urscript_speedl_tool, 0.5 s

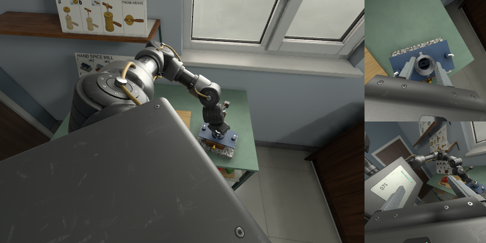R 321 222 -3, -79 7 61, 59 36 72, 110. L 192 684 452, 34 91 25, 61 0 -80, 49. Head 60 54. Camera 824, 0 81 59, 100 0 0

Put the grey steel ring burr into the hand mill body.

speedl(in_tool([0.000, 0.000, 0.000, 0.00, 0.00, 0.00]), a=5) # right
rq_move(0) # right
speedl(in_tool([-0.012, 0.000, 0.022, 0.00, 0.00, 0.00]), a=5) # left
rq_move(169) # left
set_head([0.00, 0.00])
